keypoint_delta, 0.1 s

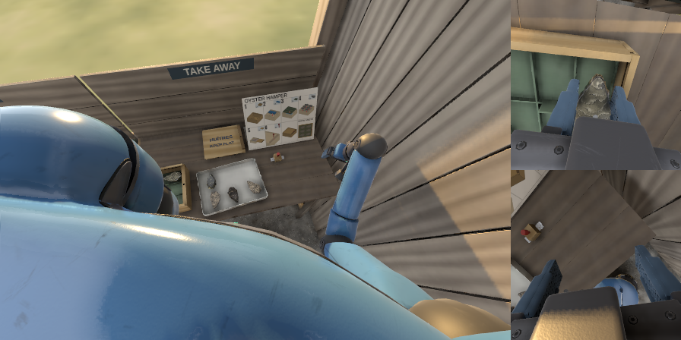R 334 603 363, 5 93 37, 93 9 -36, 94. L -574 757 352, -1 100 4, -18 -4 98, 41. Base. Camera 878, 0 89 46, 100 0 0

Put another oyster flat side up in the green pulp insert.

R500500500 L501512500502501491498500510 B500500500
